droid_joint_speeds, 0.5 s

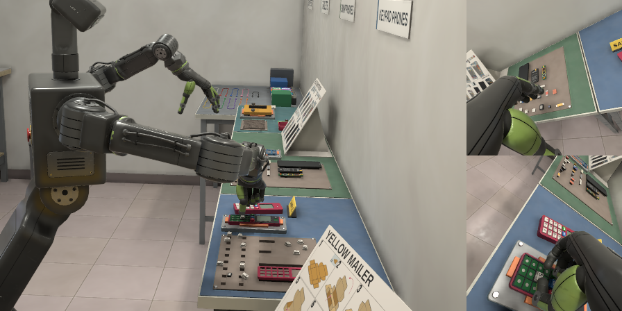R joints 81 38 -96 97 89 -42 -9, 480 -53 916, -4 2 -100, 41 91 0, 5, tips 18 32 106, 18 62 108, 6 43 74, -10 40 66, -21 40 59. L joints 86 71 -58 120 75 -90 45, 448 305 1144, 0 0 -100, -100 0 0, 96, tips 15 12 123, 21 -106 124, 4 -106 125, -13 -107 122, -28 -104 102. Torso joints 455. Base. Camera -83 -1639 1505, 31 92 -24, 95 -31 3

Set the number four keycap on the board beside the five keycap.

[-0.03, 0.59, 0.01, 0.26, 0.26, -0.02, -0.21, 0.95, 0.000, 0.000, 0.000, 0.000, 0.000, 0.000, 0.000, 0.000, 0.000, 0.000, 0.000, 0.000, 0.000, 0.000, 0.000, 0.00, 0.00, 0.00, 0.00, 0.00, 0.00, 0.00, 0.00, 0.000, 0.000, 0.000, 0.000, 0.000, 0.000, 0.000, 0.000, 0.000, 0.000, 0.000, 0.000, 0.000, 0.000, 0.000, 0.001, 0.000, 0.000, 0.000]
